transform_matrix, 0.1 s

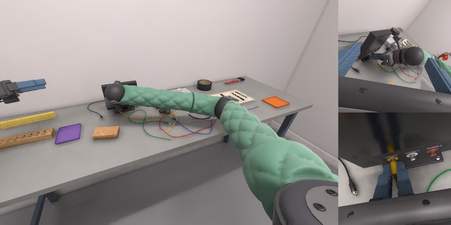R 899 -154 867, 68 -9 -73, -13 -99 0, 10. L 843 112 1080, 23 -97 -7, -88 -24 41, 110. Camera 141 -44 1306, 72 -42 -55, -50 -86 1
right matrix: 0.723 -0.131 0.679 0.899 -0.095 -0.991 -0.090 -0.154 0.684 0.001 -0.729 0.867; gripper: 0.010
left matrix: 0.418 -0.878 0.235 0.843 0.035 -0.243 -0.969 0.112 0.908 0.413 -0.071 1.080; gripper: 0.110

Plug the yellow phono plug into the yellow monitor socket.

right matrix: 0.723 -0.131 0.678 0.899 -0.095 -0.991 -0.091 -0.154 0.684 0.002 -0.730 0.867; gripper: 0.025
left matrix: 0.416 -0.879 0.235 0.842 0.034 -0.243 -0.969 0.112 0.909 0.411 -0.072 1.081
